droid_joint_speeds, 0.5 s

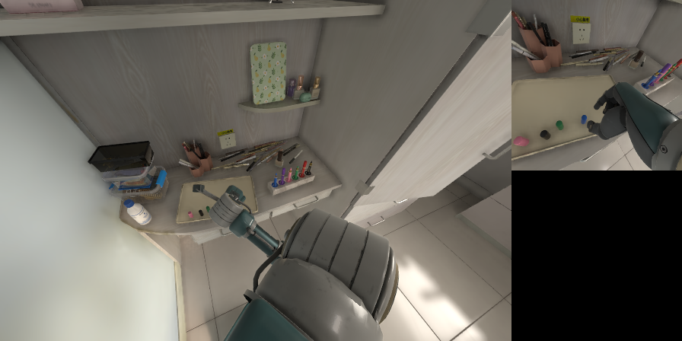R joints -11 12 2 130 -21 -91 84, 420 -287 70, 40 9 -91, 22 -98 0, 15, tips 15 26 124, 15 68 125, 7 44 74, -10 40 66, -21 39 59. Torso joints 687. Base. Head -53 47. Camera 100 -66 657, 41 -54 -74, -80 -60 0

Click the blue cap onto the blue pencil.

[0.03, 0.03, -0.04, -0.04, 0.00, 0.01, 0.02, 0.85, 0.000, 0.000, 0.000, 0.000, 0.000, 0.000, 0.000, 0.000, 0.000, 0.000, 0.000, 0.000, 0.000, 0.000, 0.000, 0.000, 0.000, 0.000, 0.000, 0.00, 0.00]
